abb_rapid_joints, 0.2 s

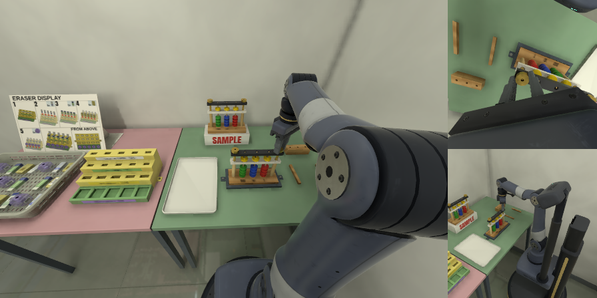R joints 11 13 75 0 92 132, 446 -74 177, 0 0 -100, -60 80 0, 27. Torso joints 304. Base. Camera 25 151 539, 76 -3 -65, -3 -100 0
MoveAbsJ [11.1,13.5,74.8,0.2,91.7,131.8], vmax, fine, tool0;
g_MoveTo 27.4;
Set_torso [304.0];
Set_base [0.0,0.0,0.0];

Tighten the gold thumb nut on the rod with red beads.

MoveAbsJ [11.0,13.5,74.9,0.2,91.6,132.9], vmax, fine, tool0;
g_MoveTo 13.7;
Set_base [0.1,-0.1,0.0];
